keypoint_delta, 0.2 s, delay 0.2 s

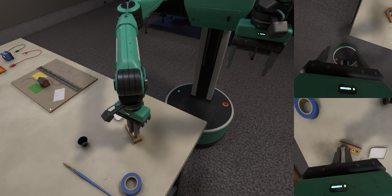R -76 504 354, -4 100 -8, -84 1 54, 12. L 264 289 405, -2 100 0, -88 -2 47, 80. Camera 557, -4 70 72, 100 6 0

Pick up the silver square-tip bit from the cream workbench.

R484492553495501493515502526 L454533476507489471395500531
